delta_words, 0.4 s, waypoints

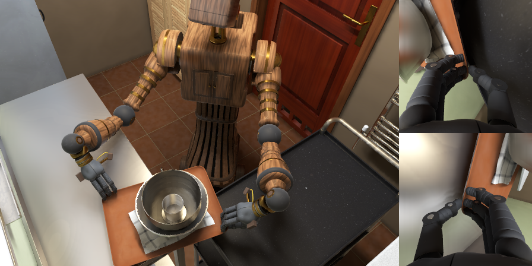R -350 1121 621, 48 75 -46, 51 -66 -54, 0, tips 0 -14 143, 23 9 147, 0 2 144, -23 1 146. L 101 1122 493, -65 76 -3, 76 65 -6, 0, tips 0 14 144, 23 -9 147, 0 -2 144, -23 -10 146. Camera 1180, 0 77 64, 100 0 0

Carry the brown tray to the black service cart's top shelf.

R up 9 away 1 tipaway 0t500519491i500486493m500494497r500490495 L right 1 up 9 away 2 tipaway 0t500479488i500515493m500507497r500511495
